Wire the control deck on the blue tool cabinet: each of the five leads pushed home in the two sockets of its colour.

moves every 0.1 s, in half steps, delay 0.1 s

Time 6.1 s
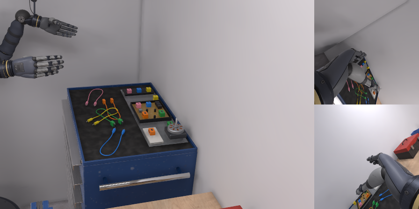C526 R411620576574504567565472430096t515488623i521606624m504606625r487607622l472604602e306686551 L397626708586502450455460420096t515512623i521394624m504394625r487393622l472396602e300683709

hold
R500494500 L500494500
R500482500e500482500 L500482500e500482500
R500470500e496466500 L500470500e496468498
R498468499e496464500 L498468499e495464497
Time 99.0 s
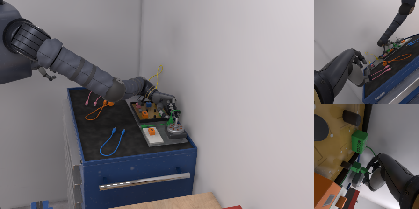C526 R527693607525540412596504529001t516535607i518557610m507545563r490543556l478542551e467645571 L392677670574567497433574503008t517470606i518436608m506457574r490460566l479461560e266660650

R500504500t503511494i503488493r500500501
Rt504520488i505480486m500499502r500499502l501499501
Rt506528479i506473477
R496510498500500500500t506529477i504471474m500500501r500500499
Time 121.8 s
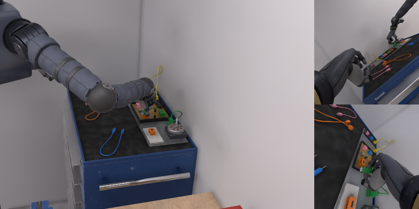C526 R502690615528595514486490598007t518531606i518562608m506545563r490542556l478542551e465627514 L392677670574567497433574503008t517470606i518436608m506457574r490460566l479461560e266660650

R527482538506510451500i502487493e481554510
R531486539507512449500t501509496i502488494e468586521
R536490538505514448500t501511495i502486492e458600532
R537494541504516446500t501514494i503484491e450606546
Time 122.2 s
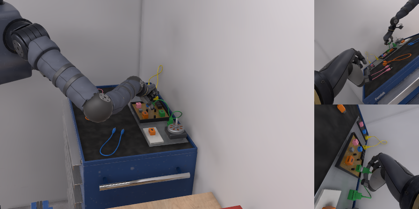C526 R509685624561578515490489599007t518531606i518562608m506545563r490543556l478542551e461637517 L392677670574567497433574503008t517470606i518436608m506457574r490460566l479461560e266660650

R536502538502516446500t501516492i503482489e440606556
R533508536500514450500t502518490i502480487e434598562
R528518529501510457500t503520489i500479486
R522526523500508466500t503521488i502478485
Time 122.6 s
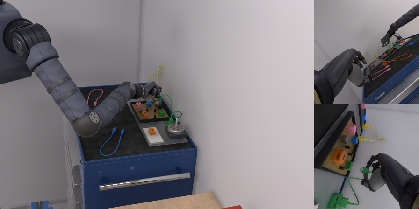C526 R517685632587549510495489599006t518532606i519561608m506545563r490543556l478542551e449658528 L392677670574567497433574503008t517470606i518436608m506457574r490460566l479461560e266660650

R513530514499506481500t502521489
R505530507499502493500i505478485
R504520502t501517492i503481488r500501499l500500499
R502512501t501513495i503484491m500500499r500501498
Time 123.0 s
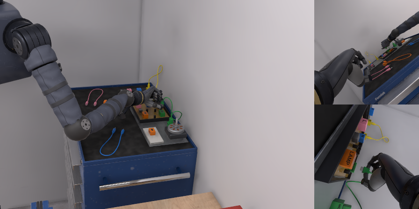C526 R520690635592538507497489599006t519532605i518561608m506545563r490543556l478542551e440668537 L392677670574567497433574503008t517470606i518436608m506457574r490460566l479461560e266660650

R502506501t500508497i502488494
hold
Rr500500501
hold
